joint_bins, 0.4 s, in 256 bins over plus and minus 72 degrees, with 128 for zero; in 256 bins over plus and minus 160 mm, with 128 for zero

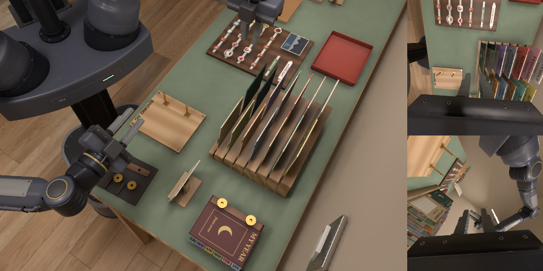R joints 47 105 80 94 -32 64 -37, 394 45 1011, -41 91 0, -65 -29 70, 25. L joints 13 10 -4 100 -21 65 -75, 399 372 1090, 0 0 -100, 91 41 0, 18. Torso joints 584. Base. Camera 827 -42 1654, -41 26 -87, 56 83 -1

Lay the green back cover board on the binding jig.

128 128 128 128 128 128 128 57 130 134 127 125 128 125 126 42 128 128 128 128
